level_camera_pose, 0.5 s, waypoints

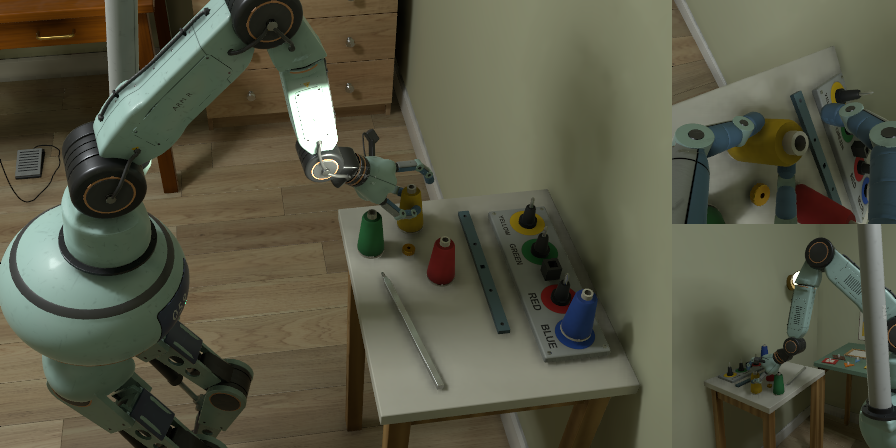R 153 1119 1197, 72 64 27, 60 -38 -70, 51, tips 0 -28 147, 39 22 147, -23 16 147. Base. Camera 1198, 0 71 71, 100 0 0
R538780549572564527560462430051t500500500i500500500m500500500 B500500500

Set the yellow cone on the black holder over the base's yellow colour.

R546770549574562526557463427036t500511496m510484494
